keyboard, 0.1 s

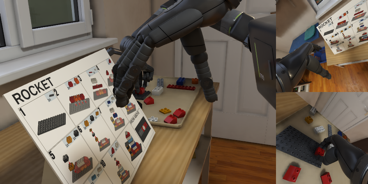R -2 369 1131, -1 100 1, 39 -1 92, 26, tips 15 25 124, 24 66 125, 6 66 125, -10 43 56, -22 42 51. L 37 127 364, 0 100 0, 100 0 -10, 96, tips 15 12 123, 21 -106 124, 4 -106 125, -13 -107 122, -28 -104 102. Base. Camera 406, -1 32 95, 100 3 0

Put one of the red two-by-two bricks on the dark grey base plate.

R> f1 x15
